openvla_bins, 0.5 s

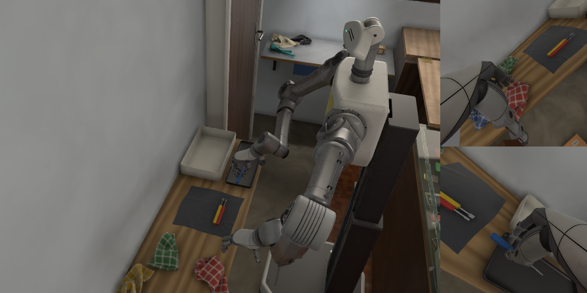R 94 128 1831, 0 75 66, -97 -17 19, 9, tips 16 38 135, 25 64 135, 7 63 135, -12 61 131. L 82 377 1410, -1 75 66, 90 30 -33, 104, tips 9 10 133, 25 -112 135, 6 -113 135, -11 -113 131. Base. Camera 1371, 1 -75 -66

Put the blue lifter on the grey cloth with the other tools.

92 176 76 128 128 128 0 127 128 128 128 128 128 128 128 128 129 127 128 128 128 128 128 128 128 255 128 128 128 128 128 128 128 128 128 128 128 128 128 128 128
